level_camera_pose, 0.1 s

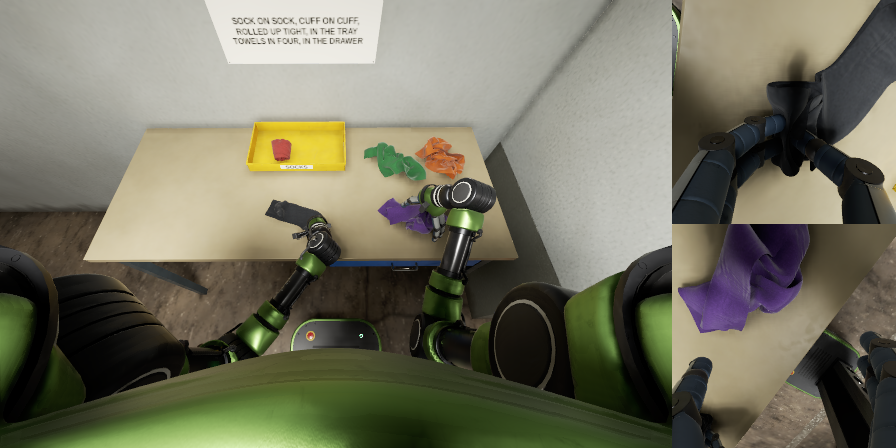R 274 701 371, 0 100 0, 61 0 -79, 126, tips 0 -75 145, 12 74 147, -12 74 146. L -67 819 380, -8 95 32, -23 -33 92, 3, tips 0 14 146, 12 -7 147, -12 -6 147. Base. Head 0 63. Camera 1674, 0 89 45, 100 0 0
R569675343500600500561500421126t500500500i500500500m500500500 L483705345492595532477467592003t500500500i500500500m500500500 B500500500 E500500

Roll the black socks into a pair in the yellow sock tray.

L483701347495599516470483594000t500475487i500520490m500520490
